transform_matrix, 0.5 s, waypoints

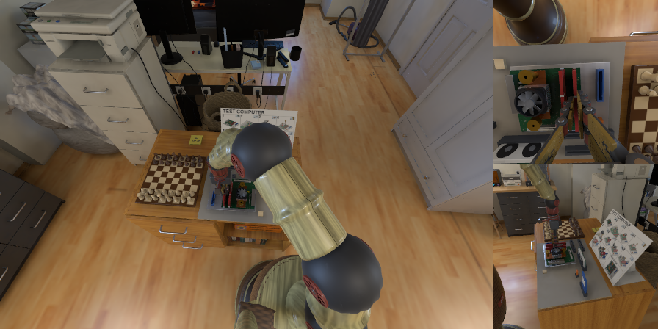R 440 396 77, 1 0 -100, -12 99 0, 6. Camera 46 210 964, 54 10 -84, 18 -98 0
matrix: -0.992 -0.125 0.005 0.440 -0.125 0.992 -0.003 0.396 -0.005 -0.003 -1.000 0.077; gripper: 0.006

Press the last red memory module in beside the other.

matrix: -0.992 -0.125 0.003 0.439 -0.125 0.992 -0.004 0.396 -0.002 -0.005 -1.000 0.063; gripper: 0.000
